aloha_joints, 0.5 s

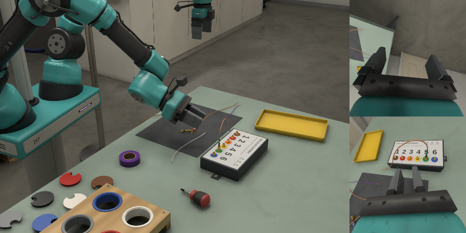R joints -19 46 104 34 -38 141, 732 -65 95, 90 10 -42, 10 -100 -1, 23. L joints 8 17 105 -24 58 5, 534 441 201, 0 0 -100, 0 100 0, 94. Camera 1147 -1067 684, -39 79 -47, 90 43 -2
[0.140, 0.300, 1.828, -0.413, 1.004, 0.082, 1.00, -0.333, 0.809, 1.808, 0.598, -0.663, 2.453, 0.24]

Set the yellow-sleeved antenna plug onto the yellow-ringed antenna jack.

[0.140, 0.300, 1.828, -0.414, 1.004, 0.083, 1.00, -0.317, 0.704, 1.861, 0.209, -0.152, 2.623, 0.24]
